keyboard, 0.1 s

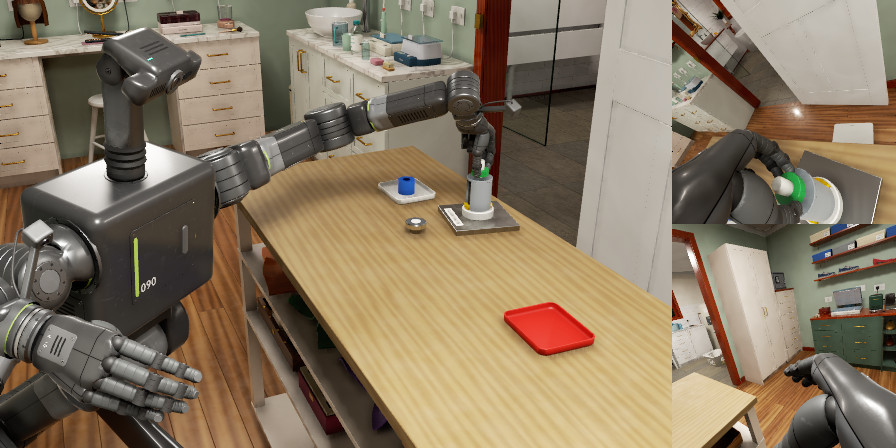R -197 472 665, 75 58 32, 55 -28 -79, 96, tips 15 -12 123, 21 106 124, 4 106 125, -13 107 122, -28 104 102. L 316 569 1547, 1 100 -1, -47 0 -88, 29, tips 15 -23 124, 24 -66 126, 6 -68 125, -10 -40 59, -21 -40 54. Base. Camera 699, -1 41 91, 100 2 0

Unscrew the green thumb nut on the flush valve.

L> s1 q11 x13 thumb 1 5 1 index 1 -4 1 middle 0 -4 1
